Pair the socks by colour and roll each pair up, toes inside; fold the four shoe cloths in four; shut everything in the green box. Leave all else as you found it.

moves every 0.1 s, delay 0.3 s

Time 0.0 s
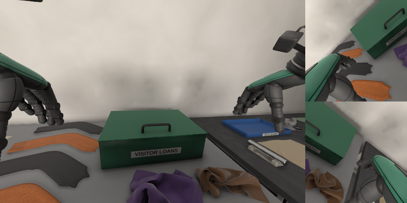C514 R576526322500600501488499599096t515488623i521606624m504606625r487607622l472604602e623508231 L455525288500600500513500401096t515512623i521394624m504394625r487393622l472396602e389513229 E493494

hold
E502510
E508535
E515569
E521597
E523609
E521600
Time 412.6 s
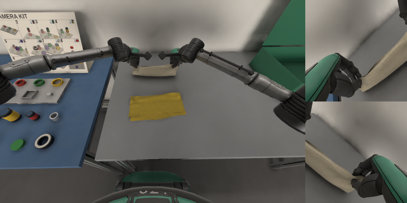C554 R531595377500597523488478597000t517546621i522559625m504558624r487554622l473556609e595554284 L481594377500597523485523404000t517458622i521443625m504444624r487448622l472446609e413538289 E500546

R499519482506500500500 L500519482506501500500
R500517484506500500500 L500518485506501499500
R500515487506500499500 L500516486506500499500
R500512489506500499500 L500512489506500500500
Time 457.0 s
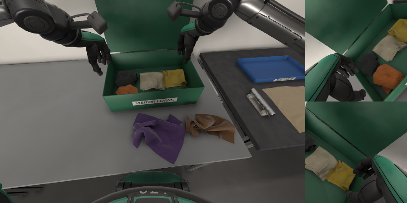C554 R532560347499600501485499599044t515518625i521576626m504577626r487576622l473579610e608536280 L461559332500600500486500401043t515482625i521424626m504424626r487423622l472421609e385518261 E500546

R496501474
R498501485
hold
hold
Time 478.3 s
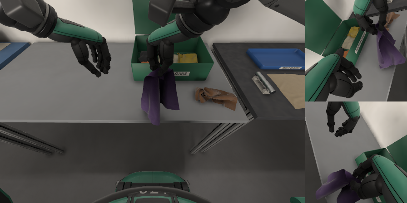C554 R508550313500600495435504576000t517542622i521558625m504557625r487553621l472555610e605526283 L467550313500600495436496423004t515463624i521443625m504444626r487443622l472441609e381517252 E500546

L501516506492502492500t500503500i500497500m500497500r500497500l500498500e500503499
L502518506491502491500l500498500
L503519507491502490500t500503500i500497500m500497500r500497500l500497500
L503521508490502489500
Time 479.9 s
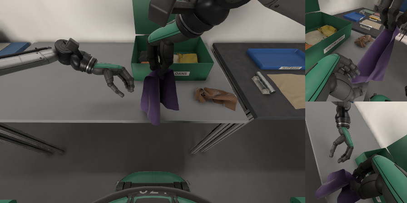C554 R508550313500600495435504576000t517542622i521558625m504557625r487553621l472555610e605526283 L480579320547566442424497435027t514474624i521432625m504432625r487431622l472430609e388532267 E500546

L511508499494501494500t500502500e508517505
L506504499
L502500500499500499500
hold
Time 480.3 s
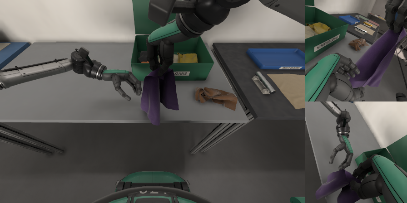C554 R508550313500600495435504576000t517542622i521558625m504557625r487553621l472555610e605526283 L486584320553551433422500438033t515477624i521429625m504429626r487429622l472427609e394541272 E500546

hold
L502502496
L506505492i500499500m500501500r500501500e499506497
L508508489t500499500i500501500e499511496
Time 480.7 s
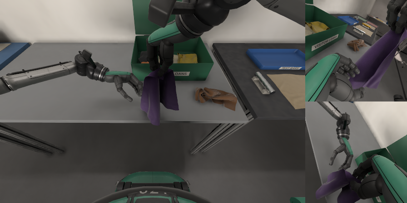C554 R508550313500600495435504576000t517542622i521558625m504557625r487553621l472555610e605527283 L487584320554550432422500438034t515478624i521429625m504429626r487428622l472427609e394542273 E500546

L510508487t500498500l500501500e499512495
L510508487t500496500m500501500
L509508488t500499500i500501500r500501500
L508508489t500497500i500502500m500502500
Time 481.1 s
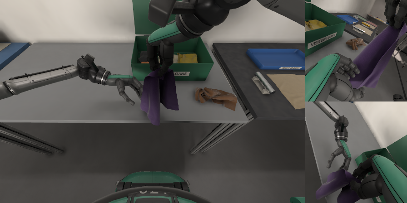C554 R508550313500600495435504576000t517542622i521558625m504557625r487553621l472555610e605526283 L490587316554550432422500438032t515477624i521430625m504430626r487429622l472427609e394545271 E500546

L507506490t500501500i500501500m501500500
L504503494m501500500
Lm500499500
hold
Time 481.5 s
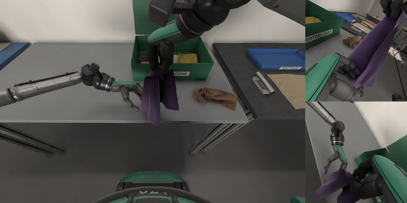C554 R508550313500600495435504576000t517542622i521558625m504557625r487553621l472555610e605526283 L493590312554550432422500438028t515474624i521431625m504431625r487430622l472428609e393547270 E500546

Lt500498500i500502500m499503500r500503500l500503500
Lt500496500i500504500m500505500r500505500l500505500
Lt500496500l500505500
Lt500499500i501500500m500501500r500505500l500505500
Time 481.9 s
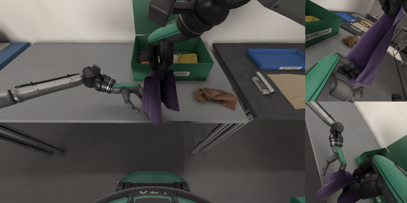C554 R508550313500600495435504576000t517542622i521558625m504557625r487553621l472555610e605526283 L493591311554550432422500438030t515476624i521431625m504431626r487430622l472428609e393547270 E500546

Lt500495499i500502499m500502499r500505500l500506500
Lt500501500i500499500m500501500r500501500l500501500
Lt500495499i500503500m500502499r500503500l501503500
Lt501492498i500505499m500503499
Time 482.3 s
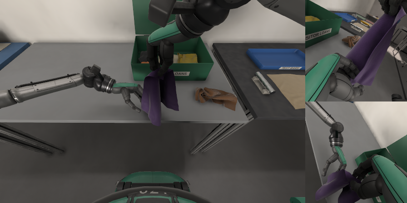C554 R508550313500600495435504576000t517542622i521558625m504557625r487553621l472555610e605526283 L493591311554550432422500438023t515472624i521434625m504435626r487436622l472434609e393547270 E500546

Lt500500501i500500501m500502500
Lt499499501i500503501m500504501l500501500
Lt499500502
Lt500498500i500502500m500501500r500503500l500503500
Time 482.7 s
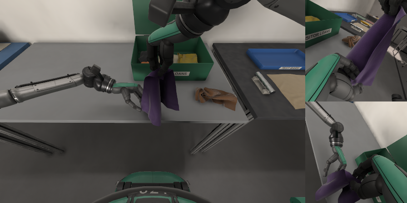C554 R508550313500600495435504576000t517542622i521558625m504557625r487553621l472555610e605526283 L493591311554550432422500438013t516466623i521438625m504438624r487440622l473438609e393547270 E500546

Lt501492498i500504498m500502499r500505500l500505500
Lt500495500i500506500m500505500l500505500
Li500504500r500506500l500506500
Lt499499501i500503500m500505500r500505500l500506500
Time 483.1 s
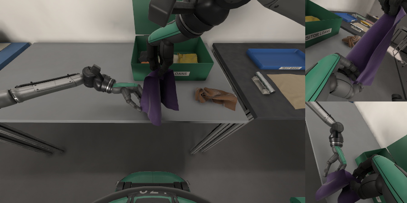C554 R508550313500600495435504576000t517542622i521558625m504557625r487553621l472555610e605526283 L493591311554550432422500438011t515466624i521439626m504440625r487442622l473440609e393547270 E500546

Lt500496500i500506500m500505500r500506500l500506500
Lt500495500i500505500m500505500r500505500l500505500
Lt500495500i500506500m500505500
Lt500493499i500507498m500505499
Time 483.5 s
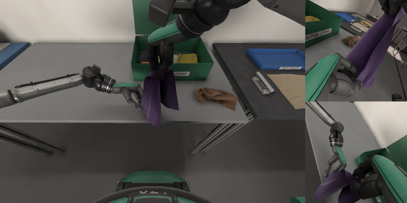C554 R508550313500600495435504576000t517542622i521558625m504557625r487553621l472555610e605526283 L493591311554550432422500438001t515461625i521445625m504446625r487448622l472447610e393547270 E500546

Lt500494499i500506498m500503499
Lt500491497i499506498m500503498
Lt501485495i498509497m501505498
Lt501482493i498511496m501506497
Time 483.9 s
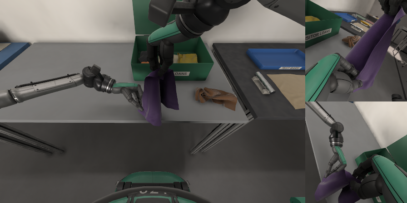C554 R508550313500600495435504576000t517542622i521558625m504557625r487553621l472555610e605526283 L493591311554550432422500438000t515460626i522447626m504450626r487453622l472451610e393547270 E500546

hold
hold
hold
hold
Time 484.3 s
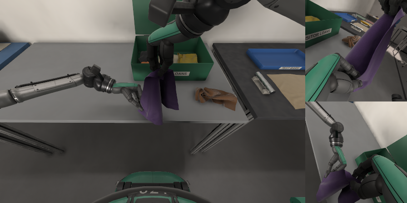C554 R508550313500600495435504576000t517542622i521558625m504557625r487553621l472555610e605526283 L493591311554550432422500438000t515460625i521448626m504450626r487453622l472451610e393547270 E500546

hold
hold
hold
hold
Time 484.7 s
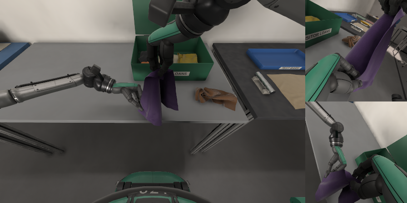C554 R508550313500600495435504576000t517542622i521558625m504557625r487553621l472555610e605526283 L493590311554550432422500438000t515460625i521448626m504451626r487453622l472451610e393547270 E500546

hold
hold
hold
L494498500502499502500
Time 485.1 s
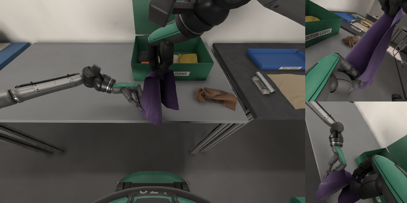C554 R508550313500600495435504576000t517542622i521558625m504557625r487553621l472555610e605526283 L493590311554550432422500438000t515460625i521448626m504451626r487453622l472451610e393547270 E500546

L487495500504497505500
L483492500505495508500
L482490500505495509500
L480488500506494510500
L479486500507494511500
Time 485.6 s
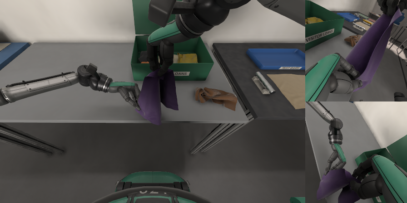C554 R508550313500600495435504576000t517542622i521558625m504557625r487553621l472555610e605526283 L490589311553555436424498435000t515460625i521448626m504451626r487453622l472451610e391545268 E500546

L479483500508494512500
L479481500508493512500
L479479500508493512500
L479477500508493513500
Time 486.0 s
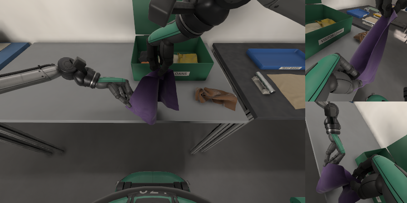C554 R508550313500600495435504576000t517542622i521558625m504557625r487553621l472555610e605526283 L481585312549569446431493428000t515460625i521448626m504451626r487453622l472451610e385538261 E500546

L481475500508493514500
L483473499508492514500
L485472499508492513500
L487471500508493513500
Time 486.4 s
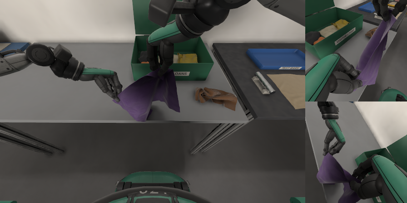C554 R508550313500600495435504576000t517542622i521558625m504557625r487553621l472555610e605526283 L472576312539583461441490420000t515459625i521448626m504451626r487453622l472451610e380531252 E500546

L490471500508493513500
L492471500507493513500
L494472500507494512500e502488505
L496473500507494511500e503487508
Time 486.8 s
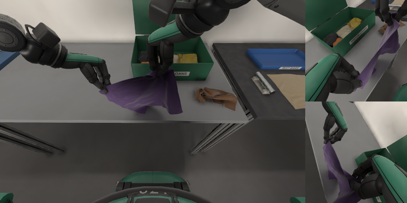C554 R508550313500600495435504576000t517542622i521558625m504557625r487553621l472555610e605526283 L464564312523595478455490411000t515459625i521448626m504451626r487453622l472451610e378526246 E500546

L498475500506494511500e504488510
L499478500505495510500e506489512
L500480500505496509500
L501483500504496507500
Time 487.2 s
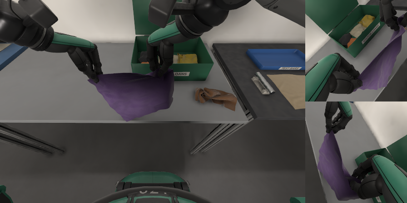C554 R508550313500600495435504576000t517542622i521557625m504557625r487553621l472555610e605526283 L462554313510599488464492407000t516459625i521448626m504451626r487453622l472451610e379522248 E500546

L501490500503498504500
L500497500
L499500499500500500500
hold
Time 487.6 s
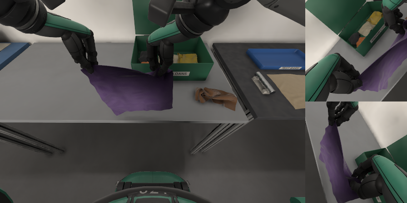C554 R508550313500600495435504576000t517542622i521557625m504557625r487553621l472555610e605526283 L461546313499600495471495404000t516459625i521448626m504451626r487453622l472451610e381518253 E500546

L500499500
hold
hold
L500500500
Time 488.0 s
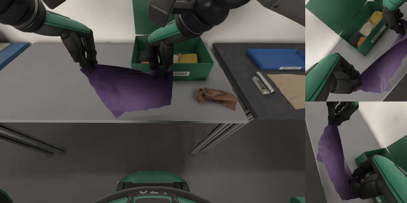C554 R508550313500600495435504576000t517542622i521557625m504557625r487553621l472555610e605526283 L461546313499600495471495404000t516459625i521448626m504451626r487453622l472451610e381517253 E500546

hold
hold
hold
hold
